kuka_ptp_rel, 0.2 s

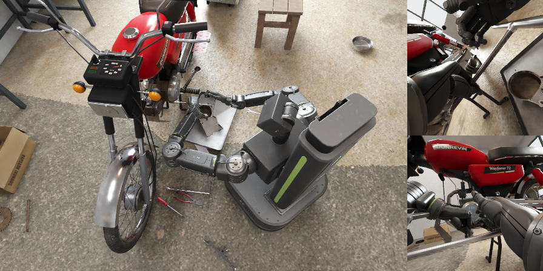R joints 51 35 -78 92 74 24 31, 565 29 295, 22 95 -23, 75 -2 66, 0, tips 54 80 67, 20 67 88, 4 71 94, -11 66 89, -27 58 76. L joints 82 41 -98 98 33 -34 41, 623 91 257, 42 0 -91, -67 67 -31, 0, tips 10 -47 99, 17 -27 97, 5 -39 51, -8 -36 47, -18 -35 43. Torso joints 37. Base. Camera -214 489 1551, 42 -22 -88, -57 -81 -7

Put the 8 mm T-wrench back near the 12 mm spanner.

R: PTP_REL {A1 -0.22, A2 -0.08, A3 0.20, A4 -0.16, A5 -0.48, A6 -0.08, A7 -1.87}
L: SET_thumb({thumb_x -0.8, thumb_y 0.2, thumb_z 1.1})
